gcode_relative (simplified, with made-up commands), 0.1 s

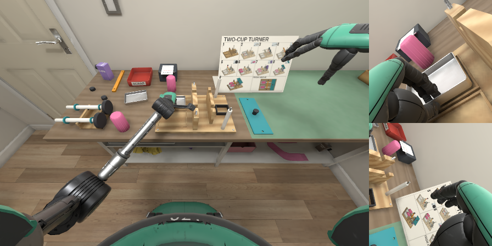R 469 -348 313, 41 -6 -91, 67 69 26, 96, tips 15 -12 123, 21 106 124, 4 106 125, -13 107 122, -28 104 102. L 594 60 38, 33 0 -94, -94 0 -33, 0, tips 15 -40 124, 24 -54 126, 7 -54 126, -10 -43 56, -22 -42 51. Base. Head 0 46. Camera 123 0 495, 62 0 -78, 0 -100 0

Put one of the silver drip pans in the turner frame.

T2 M100 (thumb) 0.0 2.0 0.5
T2 M100 (index) 0.1 -1.1 0.6
T2 M100 (middle) -0.1 -1.8 0.6
